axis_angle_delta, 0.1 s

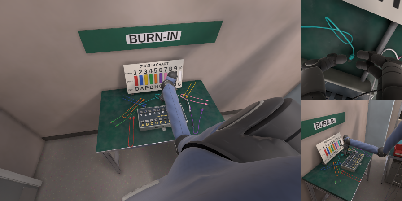R 677 -612 24, 3 6 -100, -16 -98 -6, 24, tips 0 -24 158, 15 23 160, -15 22 160. Base. Head -35 50. Camera 119 -51 952, 52 -36 -77, -57 -82 0

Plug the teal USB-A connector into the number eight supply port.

position: 0.1 -0.2 0.0; rotation: 0.41 -0.08 -0.91 6.6; gripper: 2.4; thumb: 0.0 0.0 0.0; index: 0.0 0.0 0.0; middle: 0.0 0.0 0.0
base: 0.0 0.0 0.0
head: 0.1 -0.1
